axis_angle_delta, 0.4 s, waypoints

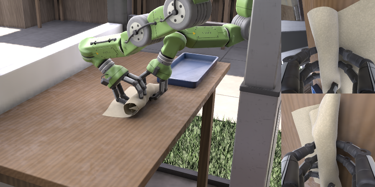R 317 -40 846, 41 5 -91, -91 0 -41, 35, tips 19 -27 147, 18 24 146, -18 25 146, -18 -29 146. L 320 49 857, -74 -5 -67, 67 0 -74, 42, tips 19 29 146, 18 -29 146, -18 -27 146, -18 31 147. Base. Camera -241 1179 1406, 40 -83 -39, -90 -44 0

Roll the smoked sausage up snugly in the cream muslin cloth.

right position: 0.1 -0.1 0.2; rotation: -0.01 1.00 0.02 18.9; gripper: 2.0; thumb: 0.0 1.6 -0.5; index: 0.0 -1.9 -0.6; middle: 0.0 -2.0 -0.7; ring: 0.0 2.2 -0.7
left position: 0.6 0.0 1.5; rotation: 0.00 -1.00 0.01 19.1; gripper: 6.3; thumb: 0.0 1.1 0.0; index: 0.0 -1.0 0.0; middle: 0.0 -1.3 0.0; ring: 0.0 0.9 -0.1
base: 0.0 0.0 0.0
